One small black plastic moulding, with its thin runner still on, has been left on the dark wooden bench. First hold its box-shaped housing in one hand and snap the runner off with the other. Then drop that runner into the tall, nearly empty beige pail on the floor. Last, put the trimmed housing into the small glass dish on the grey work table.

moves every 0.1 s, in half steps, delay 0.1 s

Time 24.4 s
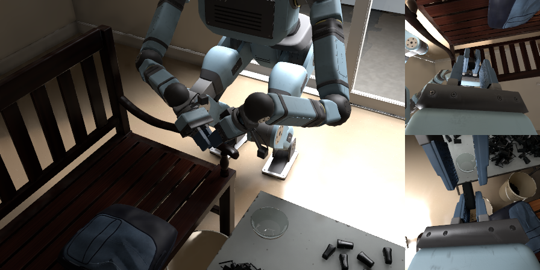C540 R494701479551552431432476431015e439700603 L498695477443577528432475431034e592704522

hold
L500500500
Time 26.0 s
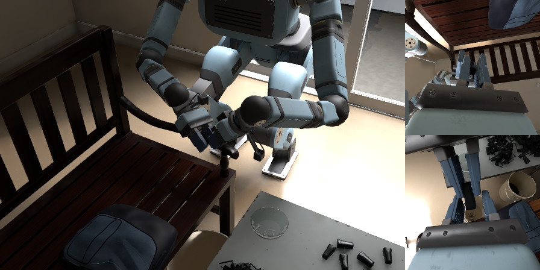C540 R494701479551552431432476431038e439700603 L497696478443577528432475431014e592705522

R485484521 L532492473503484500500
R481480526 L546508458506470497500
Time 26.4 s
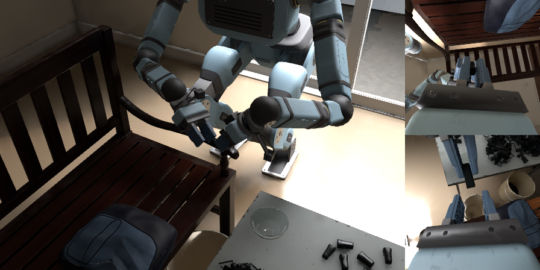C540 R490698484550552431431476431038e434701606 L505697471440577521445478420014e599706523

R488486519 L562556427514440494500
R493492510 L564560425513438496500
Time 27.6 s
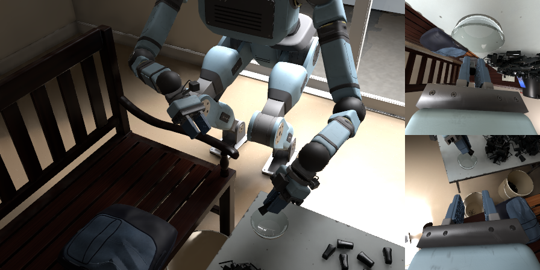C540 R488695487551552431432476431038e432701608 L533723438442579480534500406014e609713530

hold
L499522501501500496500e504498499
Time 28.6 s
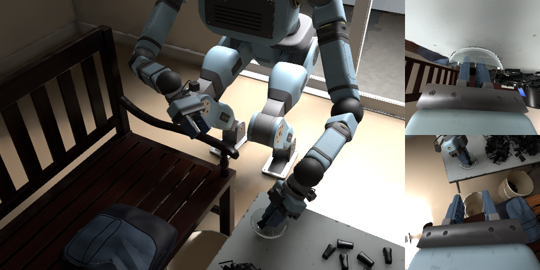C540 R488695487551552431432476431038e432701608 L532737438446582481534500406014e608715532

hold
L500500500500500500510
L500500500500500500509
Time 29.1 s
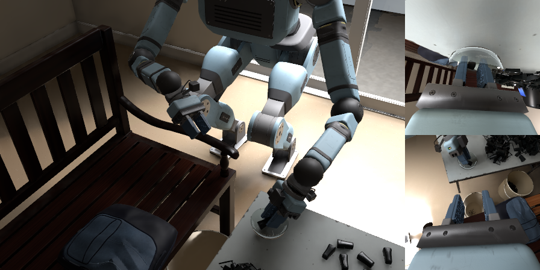C540 R488695487551552431432476431038e432701608 L532737438446582481534500406023e608715532

hold
hold
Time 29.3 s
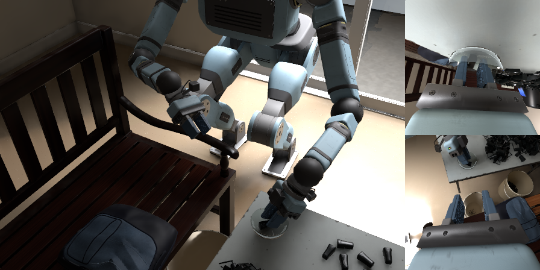C540 R488695487551552431432476431038e432701608 L532737438446582481534500406023e608715532

L501476501
L503450503
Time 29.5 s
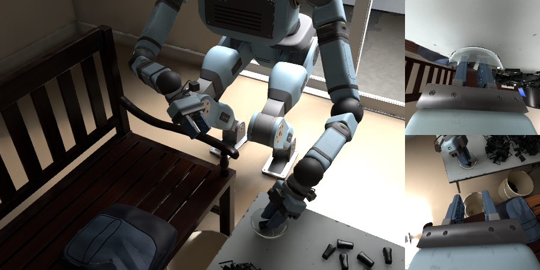C540 R488695487551552431432476431038e432701608 L532735438446582481534500406023e608714532

L514428505
L527422509
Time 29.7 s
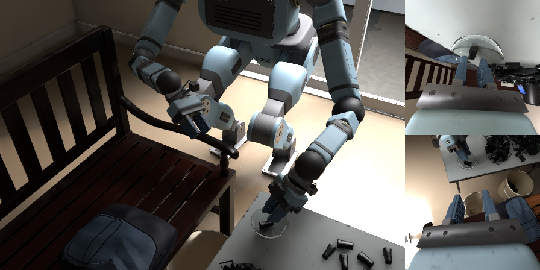C540 R488695487551552431432476431038e432701608 L534727439446582481534500406023e610713530

L540420514
L547424515e544482495
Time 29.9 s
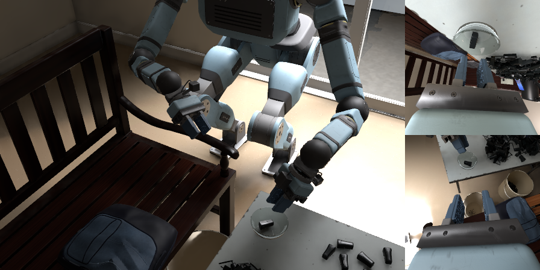C540 R488695487551552431432476431038e432701608 L538718440446582481534500406023e614711530

L548434516e545484496
L541448515e537488499
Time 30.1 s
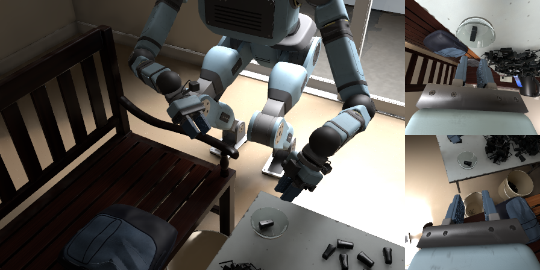C540 R488695487551552431432476431038e432701608 L542712442446582480534500406023e616710529

L524472510
hold
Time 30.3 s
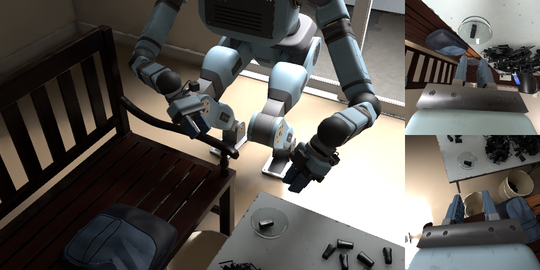C540 R488695487551552431432476431038e432702608 L546707443446582481534500406023e621709529

L500500500
hold
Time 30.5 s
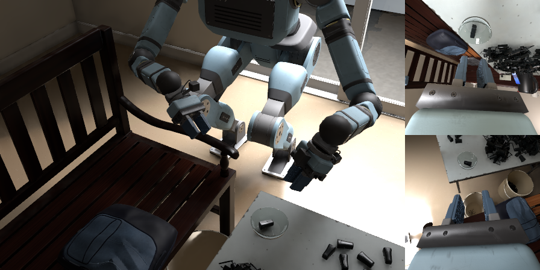C540 R488695487551552431432476431038e432701608 L547707443446582481534500406023e622709529

hold
hold
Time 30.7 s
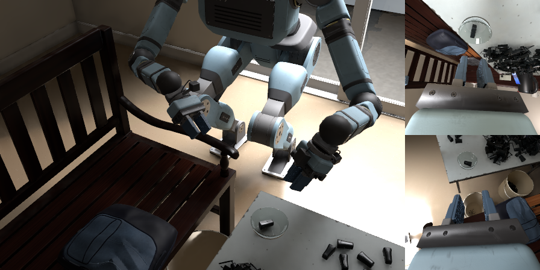C540 R488695487551552431432476431038e432701608 L547706443446582481534500406023e621709529

hold
hold
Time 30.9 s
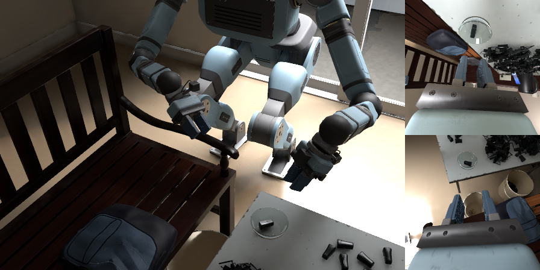C540 R488695487551552431432476431038e432701608 L547706443446582481534500406023e621709529

hold
hold
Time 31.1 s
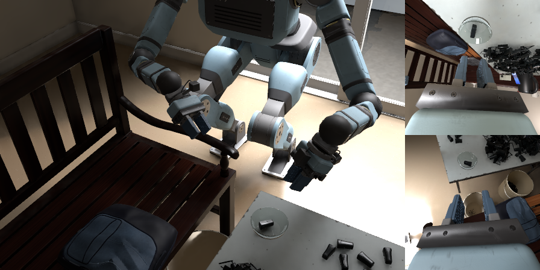C540 R488695487551552431432476431038e432701608 L547706443446582481534500406023e621709529

done
